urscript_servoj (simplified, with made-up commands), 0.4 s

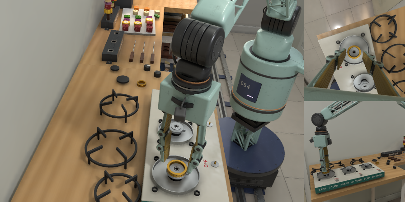R joints -18 48 68 0 63 -4, 939 295 127, 0 0 -100, 38 -92 0, 65. Torso joints 28. Base. Camera 1406 683 743, -54 -60 -59, -77 63 7
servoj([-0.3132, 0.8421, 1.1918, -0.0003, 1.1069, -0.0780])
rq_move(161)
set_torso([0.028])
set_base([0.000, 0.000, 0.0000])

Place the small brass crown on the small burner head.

servoj([-0.2479, 0.7404, 1.3764, 0.0002, 1.0251, -0.1433])
rq_move(181)
set_base([0.000, 0.000, -0.0002])
